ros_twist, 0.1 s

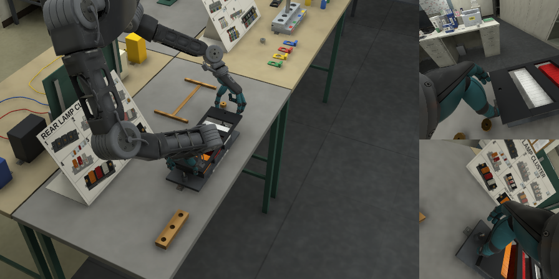R 253 -88 82, 4 21 -98, -99 14 -1, 72, tips 18 4 125, 24 90 125, 7 91 125, -10 40 66. L 344 265 83, -10 -39 -92, -99 16 4, 73, tips 13 -3 124, 22 -91 126, 7 -91 125, -10 -40 66. Base. Camera 587 -1222 1280, -15 73 -67, 98 20 0

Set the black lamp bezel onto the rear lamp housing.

right_twist: {linear: {x: 0.002, y: 0.003, z: 0.009}, angular: {x: 0.00, y: 0.00, z: 0.00}}
right_gripper: {position: 0.074}
right_thumb: {thumb_x: 0.000, thumb_y: 0.000, thumb_z: 0.000}
right_index: {index_x: 0.000, index_y: 0.000, index_z: 0.000}
right_middle: {middle_x: 0.000, middle_y: 0.000, middle_z: 0.000}
right_ring: {ring_x: 0.000, ring_y: 0.000, ring_z: 0.000}
left_twist: {linear: {x: 0.000, y: 0.000, z: 0.000}, angular: {x: 0.00, y: 0.00, z: 0.00}}
left_gripper: {position: 0.073}
left_thumb: {thumb_x: 0.000, thumb_y: 0.000, thumb_z: 0.000}
left_index: {index_x: 0.019, index_y: -0.001, index_z: -0.002}
left_middle: {middle_x: 0.000, middle_y: 0.000, middle_z: 0.000}
left_ring: {ring_x: 0.000, ring_y: 0.000, ring_z: 0.000}
cmd_vel: {linear: {x: 0.000, y: 0.000}, angular: {z: 0.00}}
